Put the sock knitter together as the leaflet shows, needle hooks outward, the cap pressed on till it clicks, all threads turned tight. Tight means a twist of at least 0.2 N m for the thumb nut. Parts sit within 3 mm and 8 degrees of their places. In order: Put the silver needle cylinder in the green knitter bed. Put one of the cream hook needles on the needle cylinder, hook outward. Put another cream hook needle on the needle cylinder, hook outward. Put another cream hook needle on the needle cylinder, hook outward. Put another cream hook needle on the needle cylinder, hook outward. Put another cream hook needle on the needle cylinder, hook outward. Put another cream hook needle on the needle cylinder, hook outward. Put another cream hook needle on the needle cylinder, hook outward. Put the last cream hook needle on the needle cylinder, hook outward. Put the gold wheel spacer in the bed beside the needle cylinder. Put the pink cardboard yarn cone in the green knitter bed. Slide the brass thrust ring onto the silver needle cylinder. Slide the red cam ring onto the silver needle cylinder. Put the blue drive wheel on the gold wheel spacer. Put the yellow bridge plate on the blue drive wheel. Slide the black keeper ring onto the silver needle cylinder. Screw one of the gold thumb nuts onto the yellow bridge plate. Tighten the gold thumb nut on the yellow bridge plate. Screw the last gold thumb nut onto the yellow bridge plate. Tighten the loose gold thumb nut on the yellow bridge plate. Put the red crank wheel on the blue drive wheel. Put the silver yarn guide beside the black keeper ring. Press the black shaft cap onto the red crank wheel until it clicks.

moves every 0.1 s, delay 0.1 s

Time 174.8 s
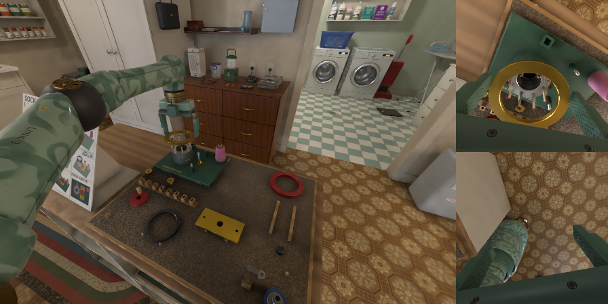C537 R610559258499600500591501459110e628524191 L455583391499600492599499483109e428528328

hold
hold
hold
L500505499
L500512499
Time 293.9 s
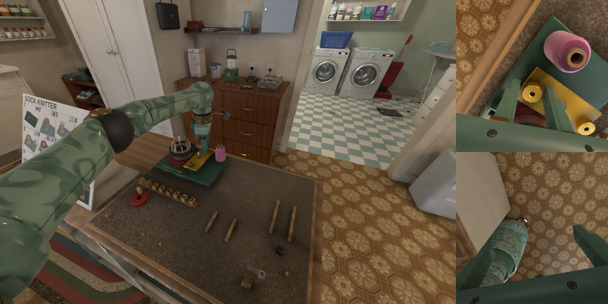C537 R610559258499600500591501459110e628524191 L478600391500600501509501400032e437542330

L499500500500444500500
L499499500500443499500e500492500
L500499499500443499500
L500499499500444500500
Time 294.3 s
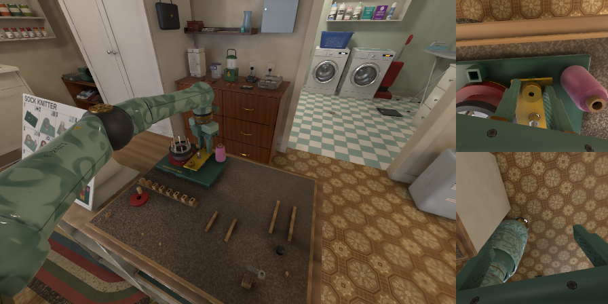C537 R610559258499600500591501459110e628524191 L478601390500600501582500443032e437540330

L500499499500444500500
L500499499500444500500
L500499500500444500500e503492500
L500499500500443499500
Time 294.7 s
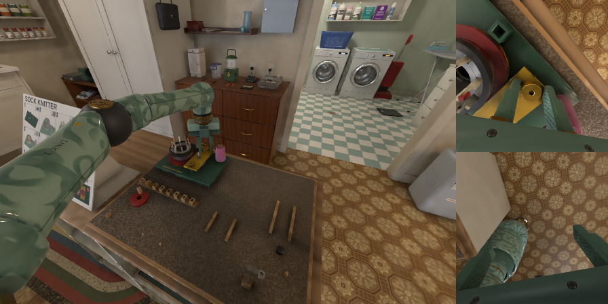C537 R610559258499600500591501459110e628524191 L478601390500600500597500525032e437538330

L500499499500444499500
L499499499500448500500
L500499500500468500500
L500499500500490500468
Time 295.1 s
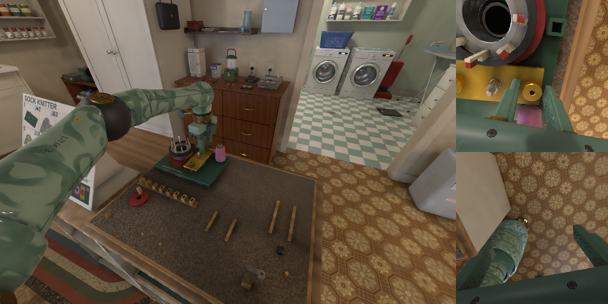C537 R610559258499600500591501459110e628524191 L478601390500600500545500590032e438535330

hold
L499500499500500500500
hold
L499499500500504500500
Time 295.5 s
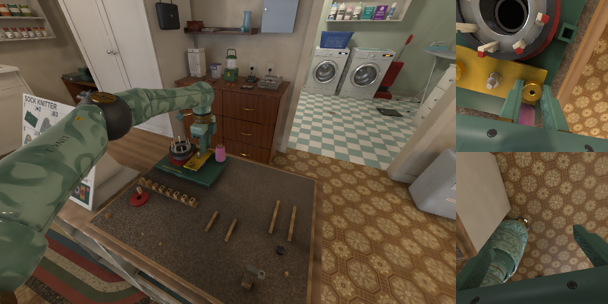C537 R610559258499600500591501459110e628524191 L478601390500600500536500593024e438535330

L500500500500524500500
L500500500500545500500e499502499
L500500500500554500500
L500500500500556500500
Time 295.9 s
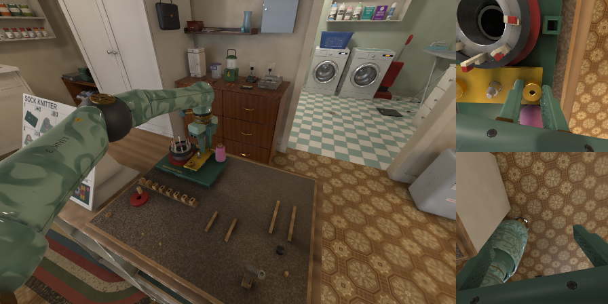C537 R610559258499600500591501459110e628524191 L478601390500600500574500567024e438536330

L500499500500556500500
L500499500500555500500
L500499500500555500500
L500499500500556500500e500504500
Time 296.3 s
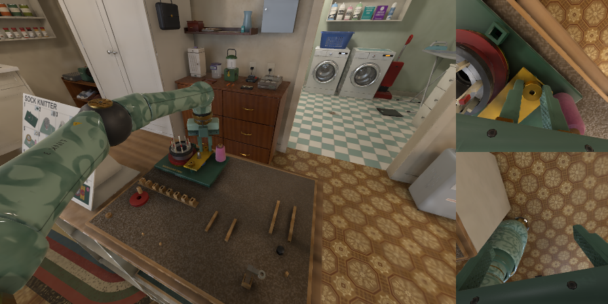C537 R610559258499600500591501459110e628524191 L478600390500600500599500487024e437539330

L501499500500556500500
L501499500500556500500
L501499500500556500500
L501499500500556500500
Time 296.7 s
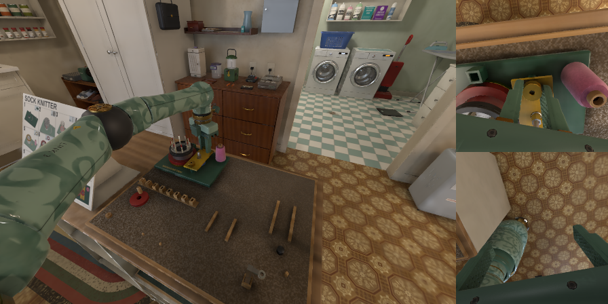C537 R610559258499600500591501459110e628524191 L477600390500600500555500416024e437542330

L501499500500556500500e501503500
L501499500500556499500
L501499499500555500500
L501499499500556500500
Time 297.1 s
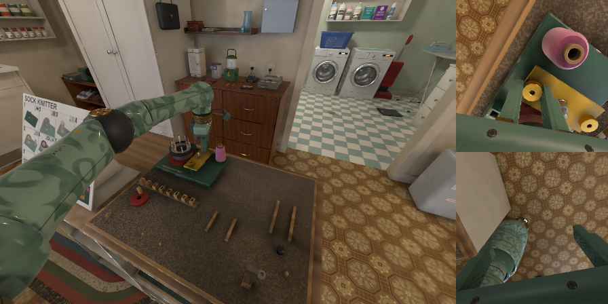C537 R610559258499600500591501459110e628524191 L477600390500600501483501402024e436543330

L502499499500556500500
L502499499500555500500e502503500
L501499499499556500500
L501499498499554500500
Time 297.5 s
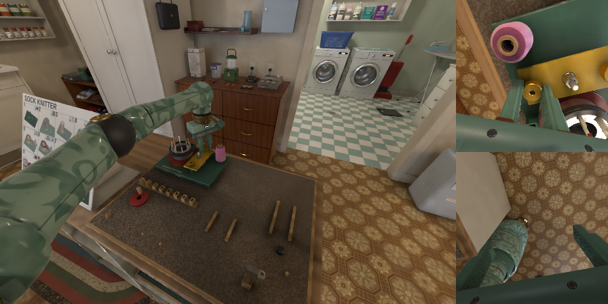C537 R610559258499600500591501459110e628524191 L478600391500600501409501458024e437546330

L501499498500544500500
L501499499500534500500
L500499500500529500500
L501499499500527500500
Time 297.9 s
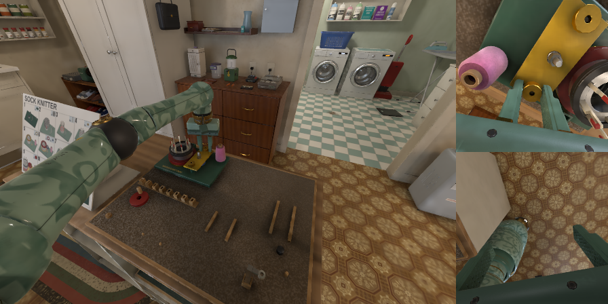C537 R610559258499600500591501459110e628524191 L478600391500600500401500514025e438547330

L500499499500527499500
L500499500500527499500e499499500
L501499500500528500500
L501499499500527500500
